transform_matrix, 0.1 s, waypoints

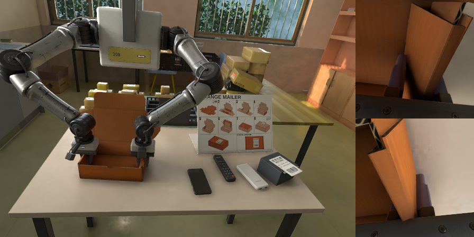R 461 -137 828, 0 0 -100, -5 -100 0, 8. L 472 97 837, 0 0 -100, 5 100 0, 25. Base. Camera 1216 138 1436, -88 11 -45, 7 99 9
right matrix: 0.999 -0.054 0.000 0.461 -0.054 -0.999 0.001 -0.137 0.000 -0.001 -1.000 0.828; gripper: 0.008
left matrix: -0.999 0.054 0.000 0.472 0.054 0.999 0.002 0.097 0.000 0.002 -1.000 0.837; gripper: 0.025
base: 0.000 0.000 0.000

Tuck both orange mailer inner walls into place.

right matrix: 0.999 -0.053 -0.002 0.459 -0.053 -0.998 0.017 -0.136 -0.003 -0.017 -1.000 0.824; gripper: 0.000
left matrix: -0.999 0.050 0.000 0.471 0.050 0.999 0.001 0.104 0.000 0.001 -1.000 0.831; gripper: 0.005
base: 0.000 0.000 -0.001
